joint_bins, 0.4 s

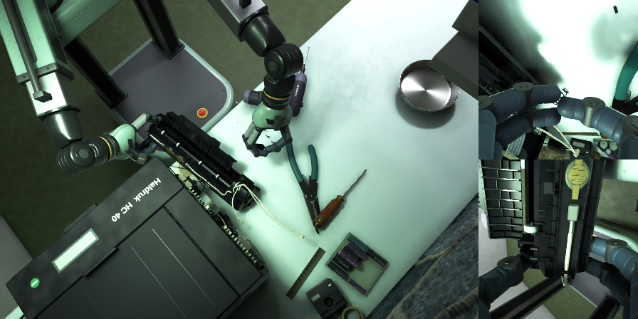R joints 24 72 56 37 -97 50, 443 -188 856, -8 69 -72, 18 -70 -69, 47, tips 0 -33 145, 12 33 146, -12 31 146. L joints -9 83 193 28 -67 -119, 702 -37 889, 21 -47 -86, 54 79 -30, 0, tips 0 8 129, 12 -6 130, -12 -4 130. Torso joints 666. Camera 942 -238 1765, -29 16 -94, 69 72 -9

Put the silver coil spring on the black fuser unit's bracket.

126 129 136 127 123 123 66 128 128 128 128 128 128 128 128 128 133 120 104 185 146 74 0 128 128 128 128 128 128 128 128 128 128
